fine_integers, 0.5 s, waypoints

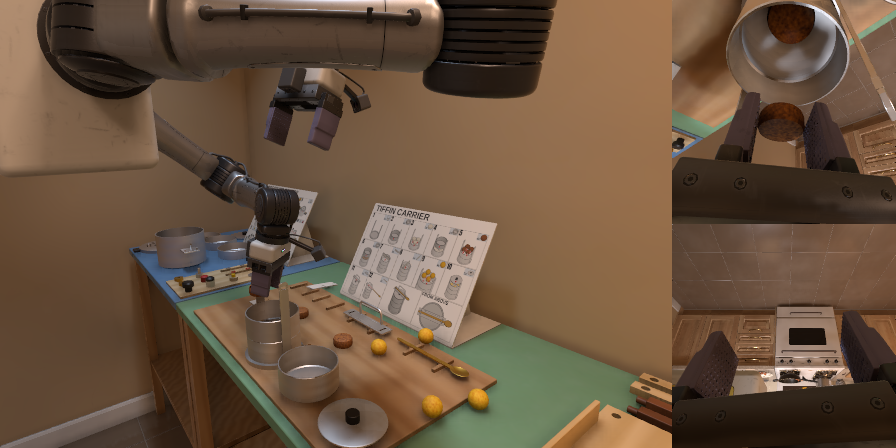R 277 -195 1332, -36 0 -93, 18 -98 -7, 94. L 298 5 1029, -13 16 -98, -78 -62 0, 42. Base. Camera -31 -742 1331, 55 81 -21, 82 -57 -3
27666,-19549,133225,-30385,-2987,5642,9400,29781,546,102871,-27358,13193,2889,4179,0,0,0

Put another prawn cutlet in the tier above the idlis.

27704,-19578,133258,-30396,-2990,5640,9400,29512,625,100101,-27326,13254,2951,4080,-4,-13,1
